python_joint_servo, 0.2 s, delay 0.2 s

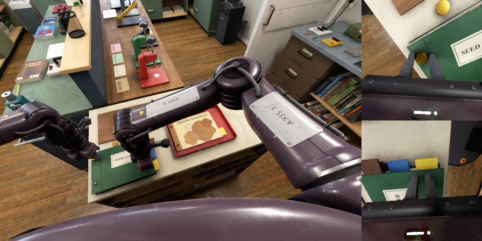R joints 87 -10 -112 87 -68 -2 84, 347 109 46, 0 0 -100, -97 -23 0, 13. L joints 89 72 -113 110 -67 -9 -74, 392 341 52, 0 0 -100, -35 -94 0, 30. Torso joints 819. Base. Head -6 55. Camera 127 -4 659, 57 -6 -82, -10 -100 0
right.servo_j([1.519, -0.168, -1.958, 1.523, -1.192, -0.037, 1.462])
right.gripper.move(0.013)
left.servo_j([1.547, 1.248, -1.972, 1.921, -1.168, -0.150, -1.287])
left.gripper.move(0.030)
torso.move(0.819)
base.move(0.000, 0.000, 0.000)
head.move(-0.098, 0.962)

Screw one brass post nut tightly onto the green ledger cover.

right.servo_j([1.515, -0.170, -1.963, 1.518, -1.189, -0.038, 1.462])
left.servo_j([1.485, 1.256, -1.900, 1.918, -1.185, -0.163, -0.339])
